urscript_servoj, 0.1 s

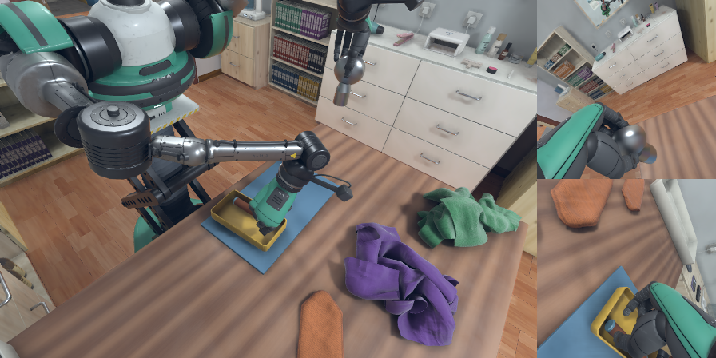R joints 93 7 -98 62 87 -108 133, 505 -37 45, -35 21 -91, 7 -97 -25, 17, tips 16 24 124, 15 67 126, 7 45 64, -10 42 56, -22 41 51. L joints 151 33 -136 92 109 -109 138, 487 286 313, 0 0 -100, 22 -98 0, 26, tips 14 -24 124, 21 -65 126, 4 -65 126, -13 -65 122, -28 -60 109. Torso joints 229. Base. Camera 730 -357 579, -42 57 -71, 78 62 4
servoj([1.6151, 0.1232, -1.7075, 1.0802, 1.5103, -1.8862, 2.3134]) # right
rq_move(210) # right
set_thumb([0.016, 0.024, 0.124]) # right
set_index([0.015, 0.067, 0.126]) # right
set_middle([0.007, 0.045, 0.064]) # right
set_ring([-0.010, 0.042, 0.056]) # right
set_little([-0.022, 0.041, 0.051]) # right
servoj([2.6439, 0.5691, -2.3791, 1.6020, 1.8959, -1.9109, 2.4018]) # left
rq_move(187) # left
set_thumb([0.014, -0.024, 0.124]) # left
set_index([0.021, -0.065, 0.126]) # left
set_middle([0.004, -0.065, 0.126]) # left
set_ring([-0.013, -0.065, 0.122]) # left
set_little([-0.028, -0.060, 0.109]) # left
set_torso([0.229])
set_base([0.000, 0.000, 0.0000])

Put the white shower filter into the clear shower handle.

servoj([1.6906, 0.1901, -1.6872, 1.2499, 1.5222, -1.8784, 2.3976]) # right
rq_move(177) # right
set_thumb([0.016, 0.017, 0.124]) # right
set_index([0.015, 0.077, 0.126]) # right
set_middle([0.006, 0.044, 0.070]) # right
set_ring([-0.010, 0.041, 0.061]) # right
set_little([-0.022, 0.040, 0.054]) # right
servoj([2.6465, 0.5701, -2.3786, 1.6033, 1.8964, -1.9124, 2.4018]) # left
rq_move(228) # left
set_thumb([0.015, -0.046, 0.118]) # left
set_index([0.021, -0.052, 0.123]) # left
set_middle([0.004, -0.058, 0.123]) # left
set_ring([-0.012, -0.062, 0.121]) # left
set_base([0.000, 0.000, -0.0002])
